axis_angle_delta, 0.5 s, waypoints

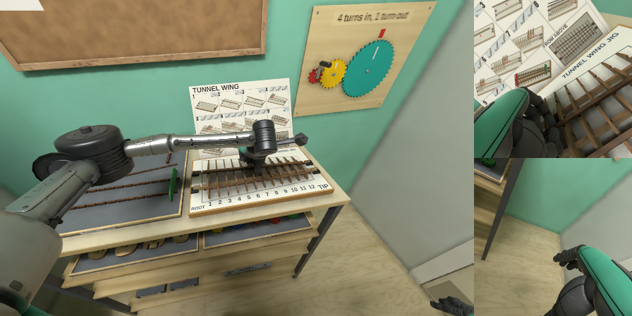R 301 -433 711, 0 0 -100, 100 0 0, 96, tips 15 -12 123, 21 106 124, 4 106 125, -13 107 122, -28 104 102. L 559 85 901, 1 3 -100, -92 -40 -2, 0, tips 18 -37 106, 19 -54 108, 6 -45 65, -10 -42 57, -21 -41 52. Base. Head 15 30. Camera 154 24 1281, 74 23 -63, 26 -96 -4

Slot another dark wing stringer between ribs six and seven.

right position: 0.0 0.0 0.0; thumb: 0.0 0.0 0.0; index: 0.0 0.0 0.0; ring: 0.0 0.0 0.0
left position: -0.1 0.1 0.1; rotation: 0.26 -0.96 0.00 3.9; thumb: 0.0 -0.4 -0.2; index: 0.1 0.3 -0.2; middle: 0.0 0.0 0.1; ring: 0.0 0.0 0.0; little: 0.0 0.0 0.0
base: 0.0 0.0 0.0
